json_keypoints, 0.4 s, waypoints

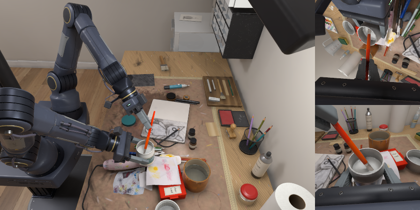R 500 -150 113, 89 3 -45, 3 -100 -1, 68. L 510 -103 223, 55 -44 -71, 10 87 -48, 7. Camera 568 -639 830, -3 73 -68, 100 4 0
{"right": {"points": [393.0, -153.9, 166.4, 498.7, -105.9, 112.9, 501.7, -193.9, 112.4]}, "left": {"points": [443.9, -49.7, 308.0, 511.4, -91.3, 217.0, 508.8, -114.8, 229.8]}}

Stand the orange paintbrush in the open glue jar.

{"right": {"points": [392.7, -153.8, 166.8, 498.6, -110.2, 113.4, 501.4, -189.3, 113.0]}, "left": {"points": [442.7, -51.1, 290.8, 512.1, -75.1, 190.2, 505.6, -133.6, 221.9]}}
